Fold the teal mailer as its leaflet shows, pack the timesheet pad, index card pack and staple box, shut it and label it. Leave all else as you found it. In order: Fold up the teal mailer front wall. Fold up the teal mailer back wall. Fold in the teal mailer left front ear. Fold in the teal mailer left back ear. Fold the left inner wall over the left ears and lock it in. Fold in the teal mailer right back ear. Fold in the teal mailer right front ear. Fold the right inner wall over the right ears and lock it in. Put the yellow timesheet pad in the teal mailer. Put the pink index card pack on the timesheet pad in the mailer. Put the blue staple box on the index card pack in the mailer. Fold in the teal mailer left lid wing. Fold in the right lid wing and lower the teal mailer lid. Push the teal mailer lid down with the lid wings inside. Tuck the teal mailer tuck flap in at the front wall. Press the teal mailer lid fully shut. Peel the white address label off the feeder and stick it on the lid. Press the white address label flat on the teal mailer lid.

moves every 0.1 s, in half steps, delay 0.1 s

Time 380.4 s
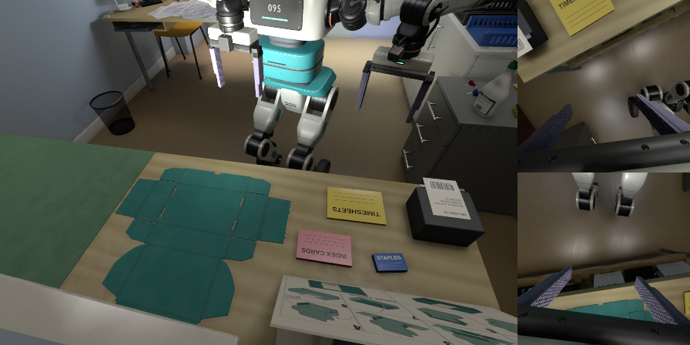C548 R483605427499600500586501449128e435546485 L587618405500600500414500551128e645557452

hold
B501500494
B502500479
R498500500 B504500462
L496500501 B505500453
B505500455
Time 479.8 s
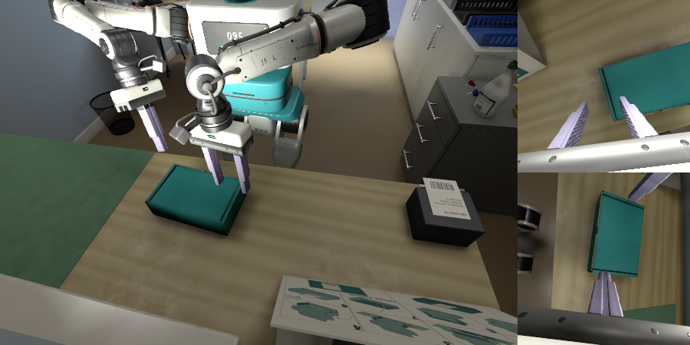C548 R428618376522591465468473409000e364552457 L488621347506599489414511550045e555543378

R486500440511496471500 L633484515487536491485e627488535
R495506433515496473500 L631488515489536491500e628502543
R497508429515496473500 L631490515491536491500e627518553
R497508429513498473500 L633494513491536491500e628536563
R497506433511498475500 L634496509491538491500e625552575
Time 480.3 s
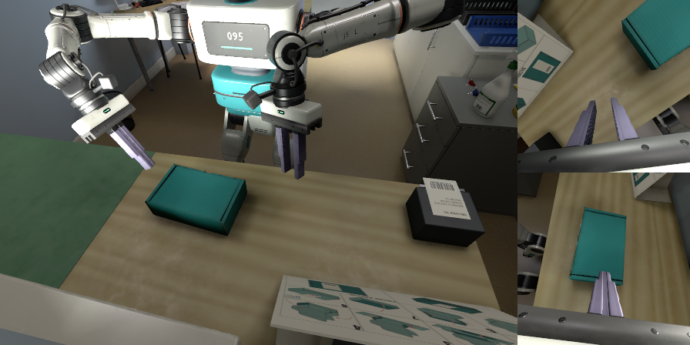C548 R426619358548585479467495406000e369561444 L524617351506597475437523574030e592546392

R498502458506498484500 L633500501487538489500e618570584
L633506493481538488500e607594595
R498500500500502500500 L634510487477540488500
R498500500 L628514485475540487500
L623516492473536487500
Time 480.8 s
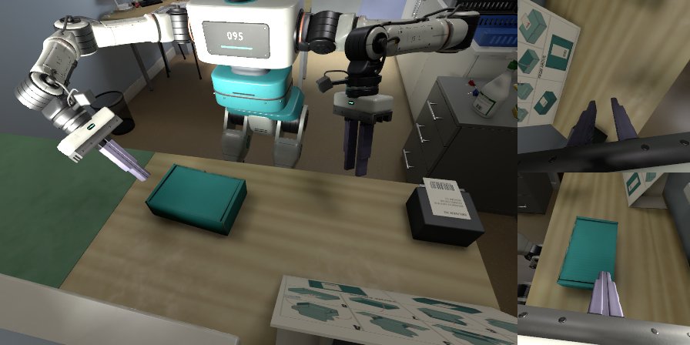C548 R426619353554582482468500405000e372564439 L560619349500590455471543586030e620576421

L618516504471532487500e520642645
L611516517469528489500e491630654
L606516527469526491500e464620657
L601518532469524493500e443604651
L595518534469522493500e433578630
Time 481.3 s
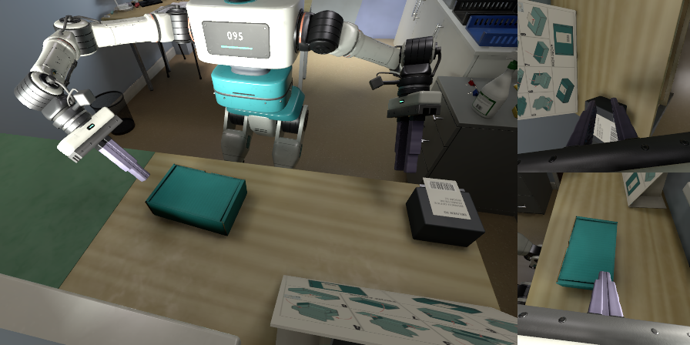C548 R426619353554582482468500405000e372564439 L590623354491573432498568573030e615611462

L576514528475518493500e446540597
L554512519480514494500e469504569
L545510516484512494500e491460569
L543508516484512496500e511408575
L533504511488508497500e513412554
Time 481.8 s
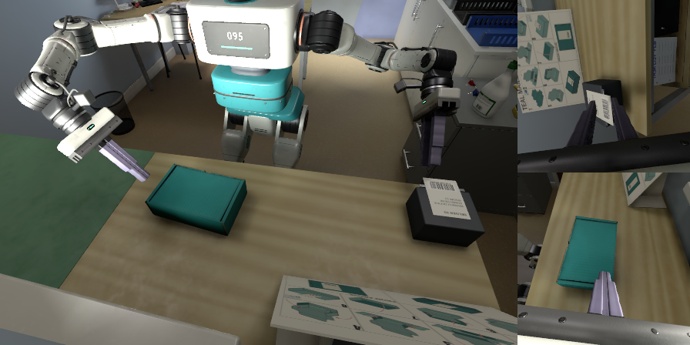C548 R426619353554582482468500405000e372564439 L606626360483559421511581558030e608606485

L516502506e506458519
L502500500e502490502
Le500502500
hold
hold
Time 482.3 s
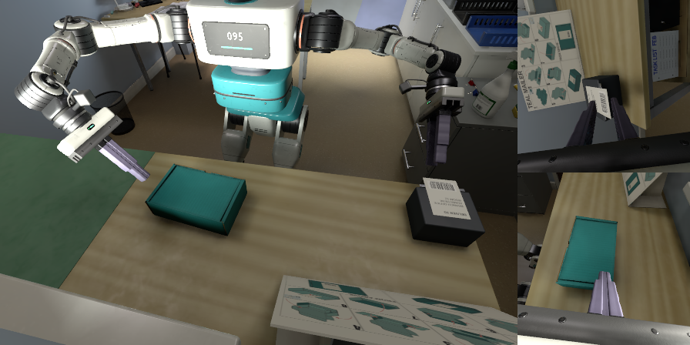C548 R426619353554582482468500405000e372564439 L608626361483557420513582556030e609601488

R500500502
R502498504
R502498504
hold
hold
L506512482
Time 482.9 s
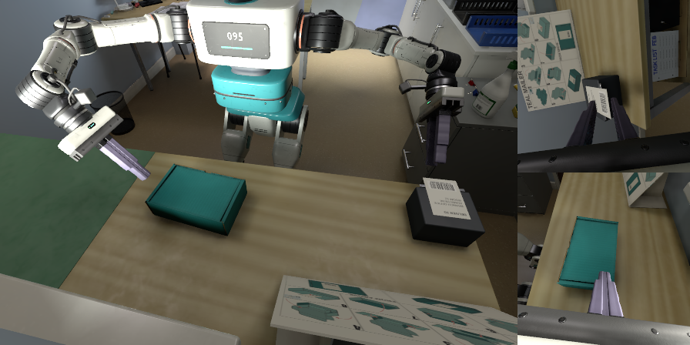C548 R426619354554582482468500405000e371564439 L608626361483557420512582556030e609601488

L510524465500498500500
L508526461
L507522467
L505518474
L498512480500500500485
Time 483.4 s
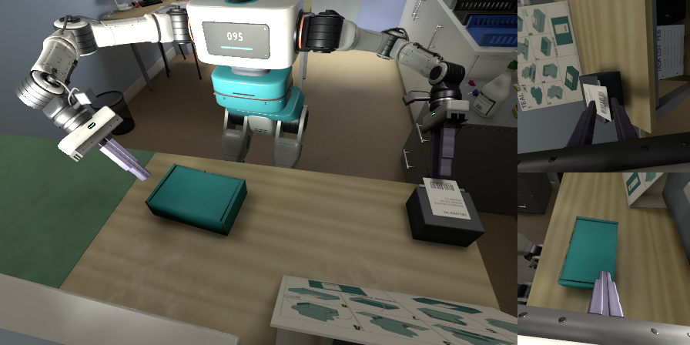C548 R426619354554582482468500405000e371564439 L610632352483557420512582556030e614601480

L497502488
L499492494500500500470
L498486496e500504496
L498486496
hold
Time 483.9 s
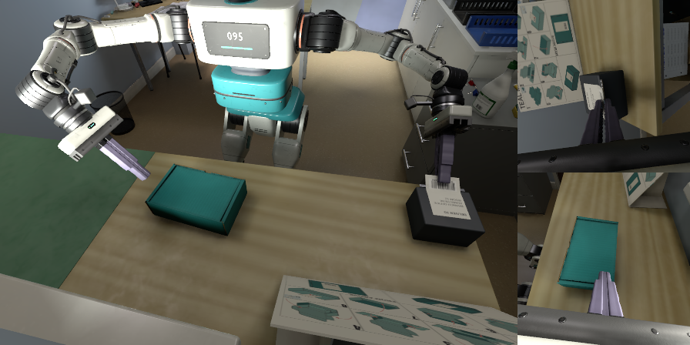C548 R426619354554582482467500405000e371564439 L609630349483557420512582556000e615601477

L502498504
L503486512
L504474522
L505464527
L505462529
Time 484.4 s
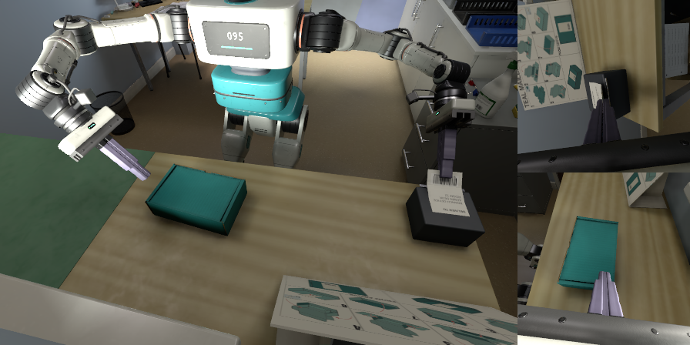C548 R426619354554582482468500405000e371564439 L610626352483557420512582556000e614600481

L505458527
L504450522
L498442516e502492500
L483440504504500498500
L445456487510500497500
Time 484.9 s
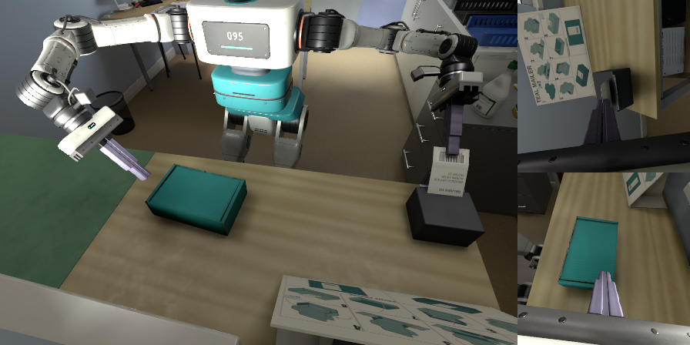C548 R426619354554582482468500405000e371564439 L610612358483558420512582556000e614596482

L406476471519502496500
L385488464522502496500e545444412
L379492464522502496500e539450385
L379492466520502496500e527454364
L377494468520502496500e513460347
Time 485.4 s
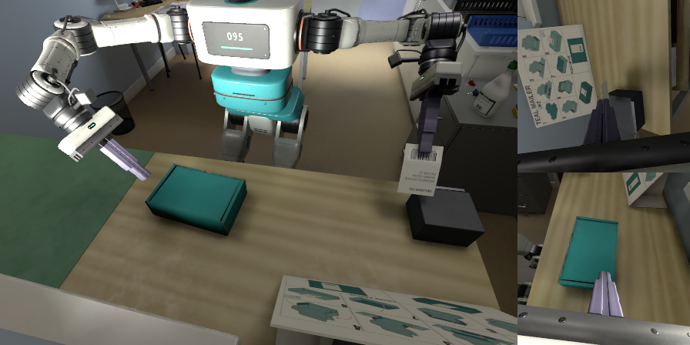C548 R426619354554582482468500405000e371564439 L582606350485572433517569570000e624581455

L376494478519504496500
L375494488516504498500
L372496497514502499500
L371498503512502497500
L371498507508504499500
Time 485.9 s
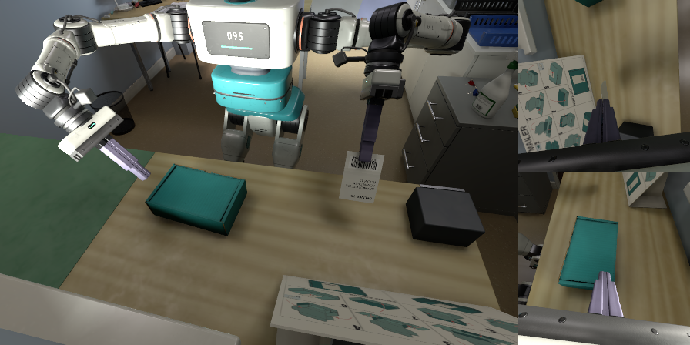C548 R426619354554582482468500405000e371564439 L548605346486583446520556580000e617573414

L370498509506504501500e419474381
L372500517502504500500e412470395
L371502523496504502500
L373506528492504503500
L374508530487504505500
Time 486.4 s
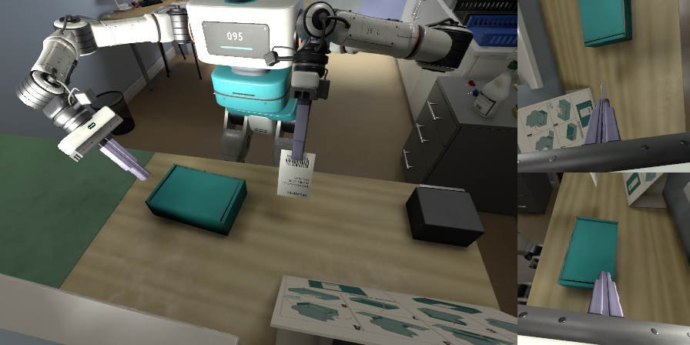C548 R426619354554582482468500405000e371564439 L512605351485584447523555581000e591566385

L377508528485504507500
L377510522483504506500
L384510515483502506500e381490462
L390510511481502506500e386492475
L393510507477502508500e387498485
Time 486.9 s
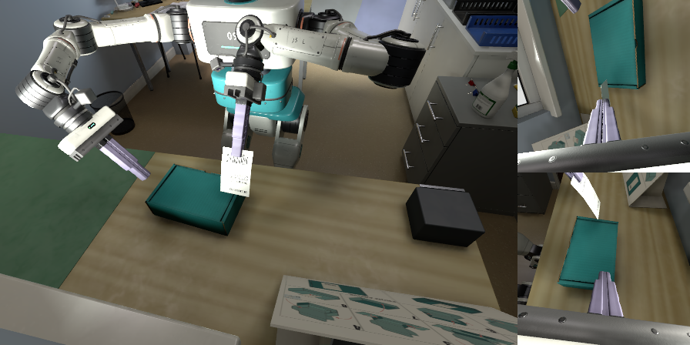C548 R426619354554582482468500405000e371564439 L478608357481574436522567571000e558564372

L391512505477504508500
L391512505477504508500
L401510504479504508500
L440504502487504505500
L482500500496502502500
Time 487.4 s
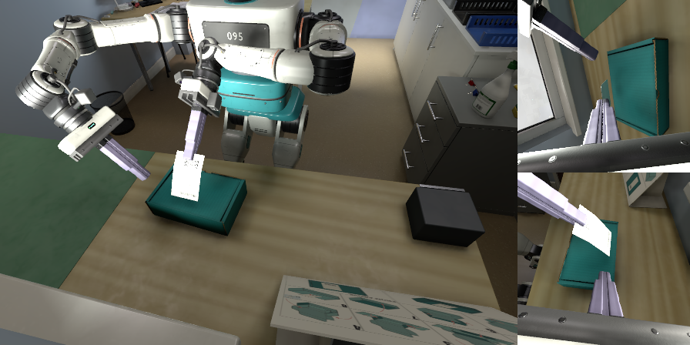C548 R426619354554582482468500405000e371564439 L450611359475558423519581555000e531566373

hold
hold
hold
hold
hold
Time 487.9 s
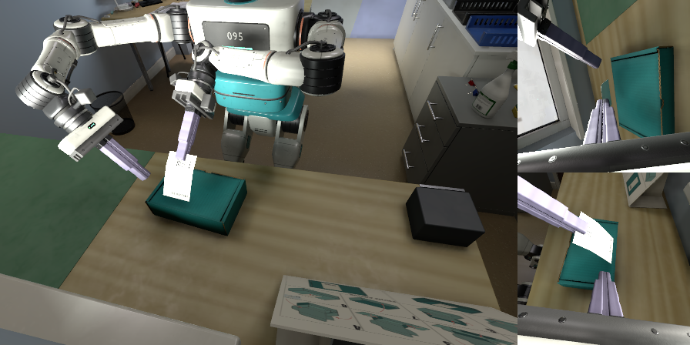C548 R426619354554582482468500405000e371564439 L449611359474557422519582554000e531566373

L502502498
hold
hold
hold
R512504497 L500520500
R523510492 L500540502
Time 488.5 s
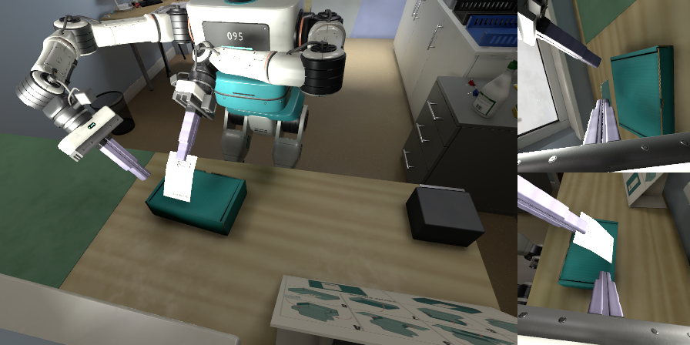C548 R426619354554582481467500405000e372564439 L449611358474557422518582554000e531567373

R527512491 L501544508
R525512490 L503540514
R527512493 L506536521
R527512491 L506534521
R527510491 L506536517
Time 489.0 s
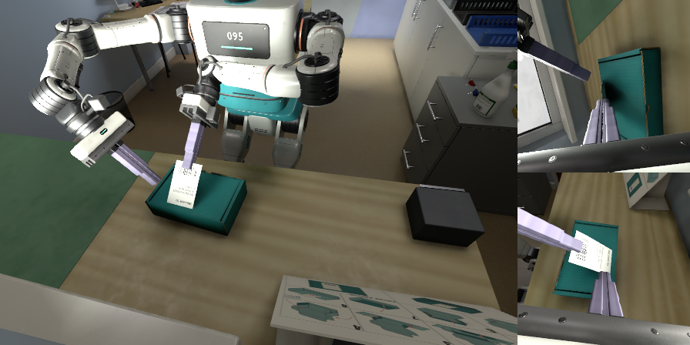C548 R434622351554582482468500405000e375565435 L450623362474557422519582554000e529573373

R525510492 L505538515e492514501
R515506495 L503540510
R506504499 L501536506
R506520497 L500522502
R513538495 L500508500
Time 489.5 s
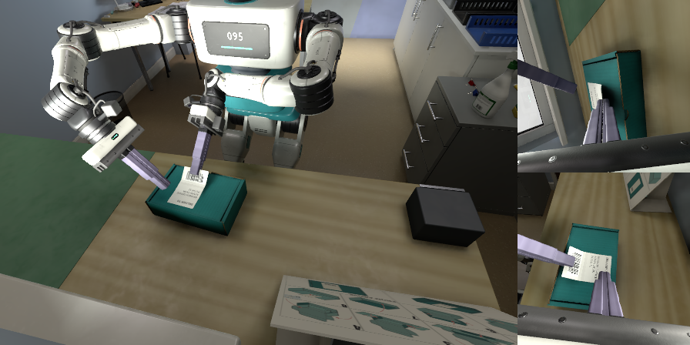C548 R438625350554582481468500405000e377566432 L451633365474557422519582554000e527578373

R515544495
R512540497
R506532499
R502524498e502504498
R500520500
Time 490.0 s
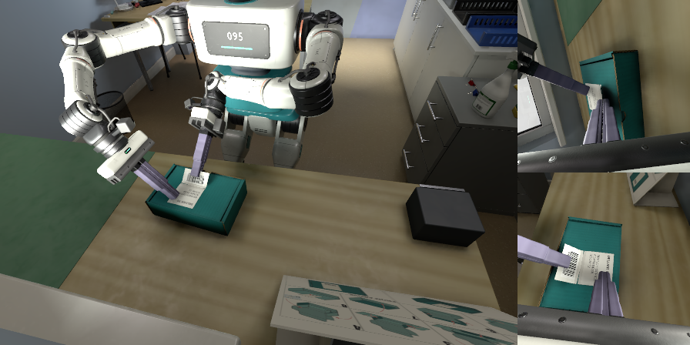C548 R441634349555582481468500405000e378570431 L451633365474557422518582554000e528578373

hold
hold
L500498500500502500512
hold
hold
hold
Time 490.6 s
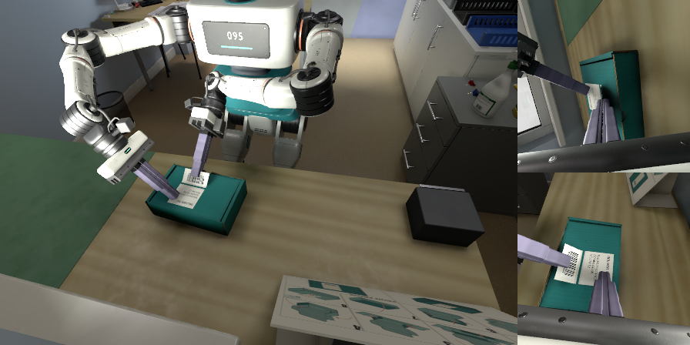C548 R441634349555581481468500405000e378570431 L451633365474558423518582555001e528578373

hold
hold
L503496508
L506486521
L508478523500500500488
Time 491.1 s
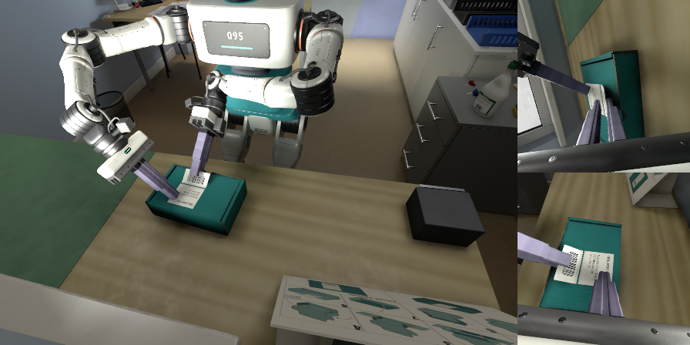C548 R441634349555581481468500405000e378570431 L452632366473557423519582554012e528577373

L506472517
L502480496
L499496468
L495508447
L494514441
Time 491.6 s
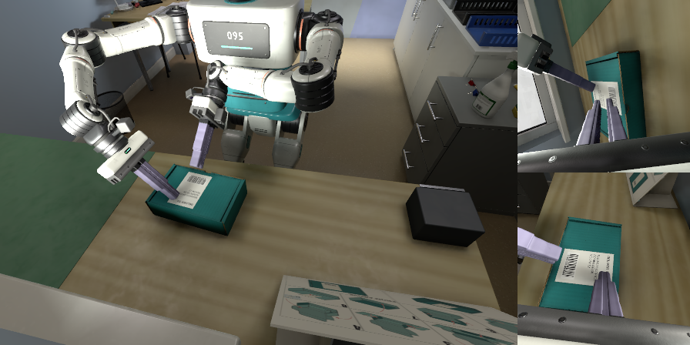C548 R441634349555581481468500405000e378570431 L453627365473557422519582554012e530575372

L493518445
L494520455
L497526472e508504499
L499530486
L503524506
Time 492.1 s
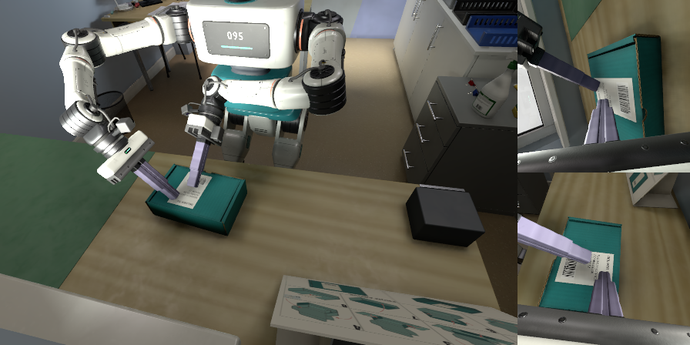C548 R441634349555581481468500405000e378569431 L451633354473557422519582554000e534577372

L511512531
L517510552
L520510558
R500520498 L516508546
L508508523
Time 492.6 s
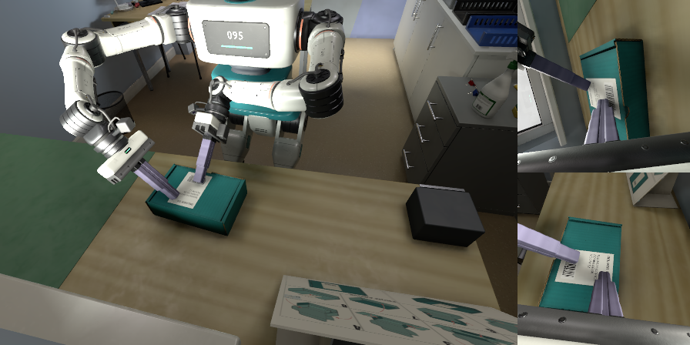C548 R441634349555581481468500405000e378569431 L455634363473556422518583553000e532580372

hold
hold
R498490500 L508476505506500499500
R493462505500500502514 L520450504508502499518e529464493
R476444520 L547446495514504501500
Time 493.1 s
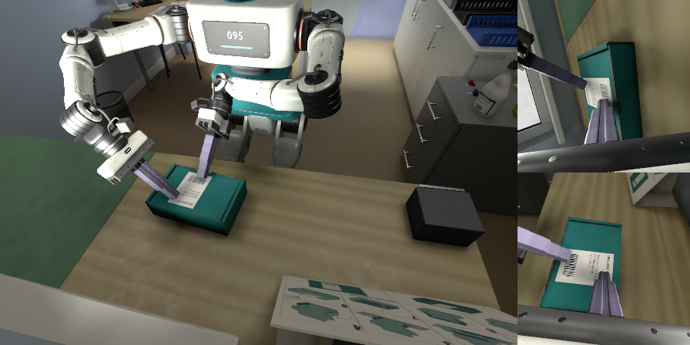C548 R441632349554582482468500405000e377567432 L456631364473558423519582555000e535576372

R452450535500500500533 L576460487522508502535
R435464544 L590470481526510501500
R427470551500500500522 L594474481526510501523
R424470557 L594474483526510503500
R424472557502498500518 L596474483528510503517
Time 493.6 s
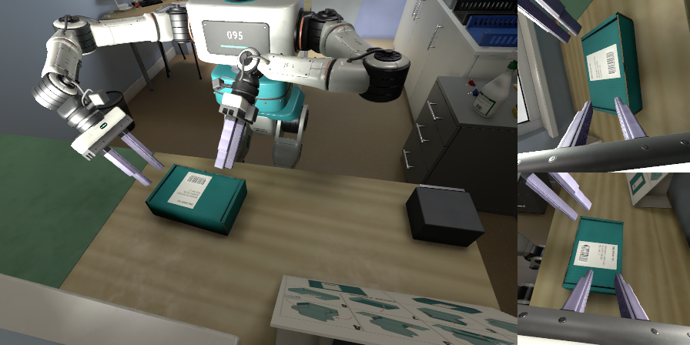C548 R425620360554582480467499406052e366564447 L479621361466572440523568569053e576570376

R422474555 L596474481528510503500
R429476551 L590476483526510503500
R457484532 L555484491516506502500
R487496511500500500500
hold
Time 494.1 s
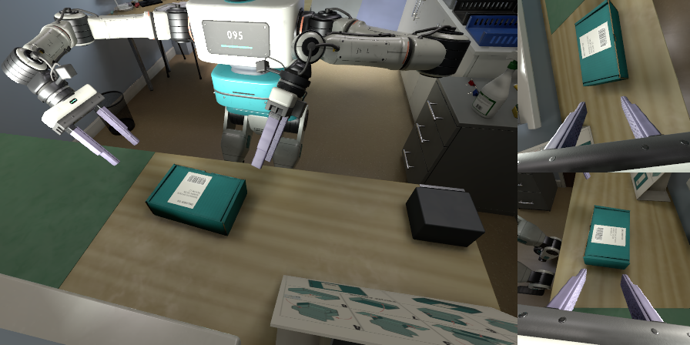C548 R409614372554582481468500405070e360564459 L499614357460582459527554580070e600570392

R500502498 L500502498
hold
hold
hold
hold
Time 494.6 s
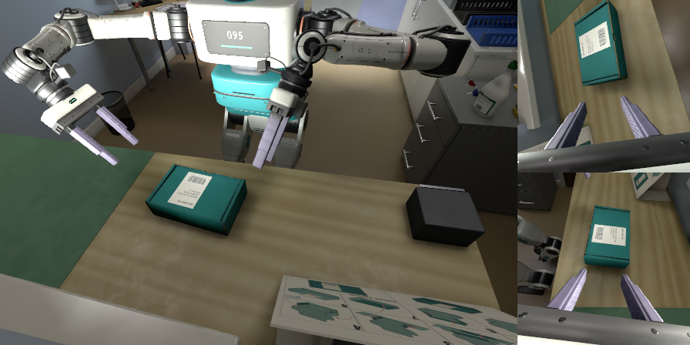C548 R409615372554582481468500405070e360564459 L499614357460582459527554580070e600570391

hold
hold
hold
hold
hold
